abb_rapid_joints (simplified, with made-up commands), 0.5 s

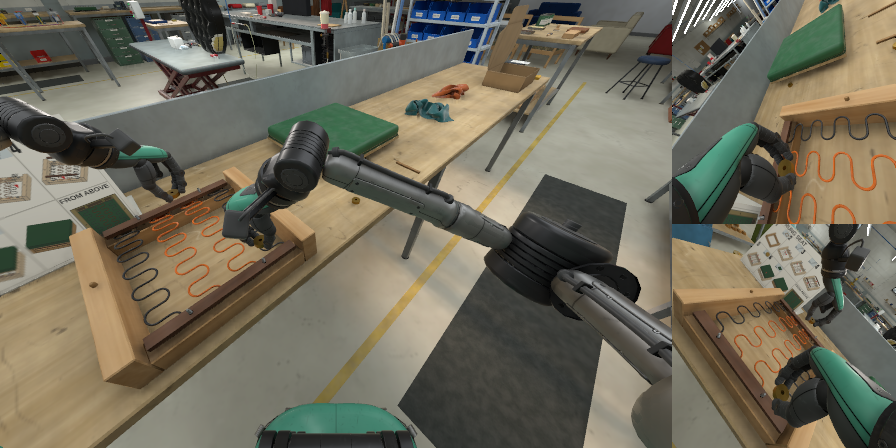R joints 74 14 -67 107 58 -74 18, 417 144 140, 1 3 -100, 42 91 3, 17, tips 14 29 124, 23 60 125, 7 62 125, -10 43 56, -22 42 51. L joints 122 79 -114 104 82 -52 20, 549 366 147, 1 -1 -100, -99 15 -1, 17, tips 15 -31 124, 24 -61 125, 5 -64 125, -10 -43 56, -22 -42 51. Torso joints 217. Base. Head 0 38. Camera 154 0 466, 68 0 -73, 0 -100 0
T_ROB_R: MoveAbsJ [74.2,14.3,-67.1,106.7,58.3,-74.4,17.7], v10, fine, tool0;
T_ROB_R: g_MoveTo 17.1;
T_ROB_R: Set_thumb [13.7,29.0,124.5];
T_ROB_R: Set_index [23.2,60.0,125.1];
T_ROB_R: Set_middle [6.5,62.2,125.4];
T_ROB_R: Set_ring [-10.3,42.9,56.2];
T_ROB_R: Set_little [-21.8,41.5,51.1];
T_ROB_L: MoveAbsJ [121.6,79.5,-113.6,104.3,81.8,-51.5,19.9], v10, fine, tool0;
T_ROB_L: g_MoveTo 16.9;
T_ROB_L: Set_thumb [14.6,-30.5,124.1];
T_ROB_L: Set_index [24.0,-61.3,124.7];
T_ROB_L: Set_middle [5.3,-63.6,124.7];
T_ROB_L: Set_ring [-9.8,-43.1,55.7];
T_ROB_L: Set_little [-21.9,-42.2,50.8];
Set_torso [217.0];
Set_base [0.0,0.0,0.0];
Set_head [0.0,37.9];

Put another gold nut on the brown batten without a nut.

T_ROB_R: MoveAbsJ [73.4,13.5,-67.1,102.9,64.0,-71.4,6.0], v40, fine, tool0;
T_ROB_R: g_MoveTo 2.1;
T_ROB_R: Set_thumb [14.7,44.9,119.7];
T_ROB_R: Set_index [22.2,54.0,123.2];
T_ROB_R: Set_middle [5.8,53.8,122.2];
T_ROB_R: Set_ring [-10.5,42.8,56.1];
T_ROB_R: Set_little [-21.2,41.1,51.3];
T_ROB_L: MoveAbsJ [120.3,83.1,-112.1,101.7,70.1,-56.6,37.6], v150, fine, tool0;
T_ROB_L: g_MoveTo 2.0;
T_ROB_L: Set_thumb [15.4,-43.4,120.1];
T_ROB_L: Set_index [23.4,-58.0,123.8];
T_ROB_L: Set_middle [5.6,-54.7,121.1];
T_ROB_L: Set_ring [-9.9,-43.3,55.5];
T_ROB_L: Set_little [-21.5,-42.2,50.9];
